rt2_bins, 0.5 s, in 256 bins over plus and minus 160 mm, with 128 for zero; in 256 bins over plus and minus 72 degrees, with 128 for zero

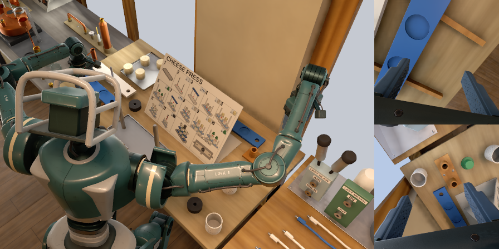R 374 -588 311, -1 0 -100, -71 71 1, 76. L 516 298 112, -1 0 -100, -98 21 1, 76. Base. Camera -423 -437 1213, 60 17 -78, 27 -96 0

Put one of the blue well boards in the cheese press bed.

0 128 128 128 128 128 128 78 169 111 116 128 128 99 79 128 128 128
